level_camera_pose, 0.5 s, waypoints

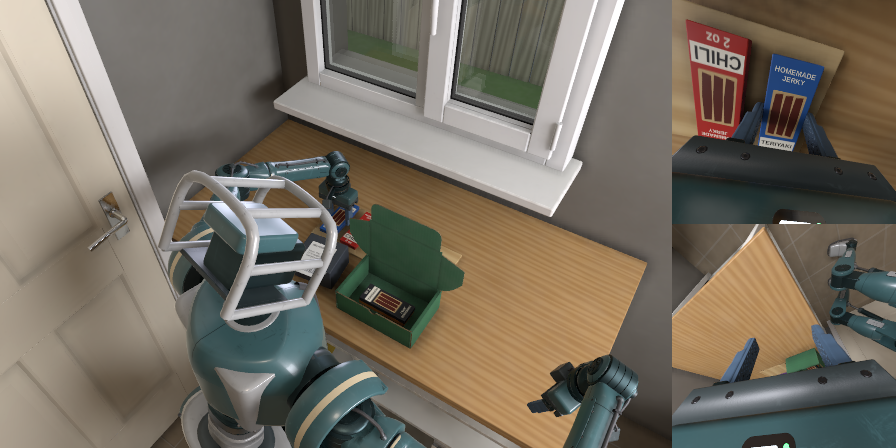R 376 1062 519, -21 92 32, -83 1 -56, 74. L -47 1218 1189, 0 100 1, -83 -1 56, 54. Base. Camera 2021, -3 72 69, 100 5 0
R594765380479592532417501444074 L488804547500600501417499556054 B500500500

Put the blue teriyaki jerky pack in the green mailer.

L489796547500600501417499556052
